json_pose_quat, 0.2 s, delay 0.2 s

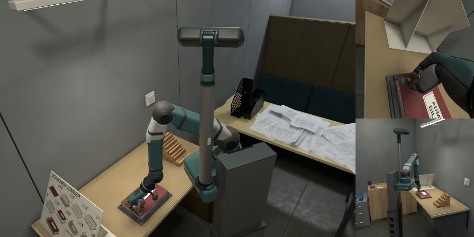R 134 464 66, -5 2 -100, 27 96 0, 9, tips 7 29 123, 16 60 125, 7 44 67. Base. Camera -770 536 1188, 79 -28 -54, -36 -93 -4
{"arm": {"position": [0.134, 0.464, 0.066], "rotation": [0.027, -0.134, -0.991, -0.005], "gripper": 0.009, "thumb": [0.007, 0.029, 0.123], "index": [0.016, 0.060, 0.125], "middle": [0.007, 0.044, 0.067]}, "base": [0.000, 0.000, 0.000]}

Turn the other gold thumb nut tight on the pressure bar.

{"arm": {"position": [0.137, 0.462, 0.065], "rotation": [0.030, -0.142, -0.989, -0.004], "gripper": 0.000, "thumb": [0.021, 0.054, 0.114], "index": [0.019, 0.038, 0.115], "middle": [0.007, 0.044, 0.064]}}
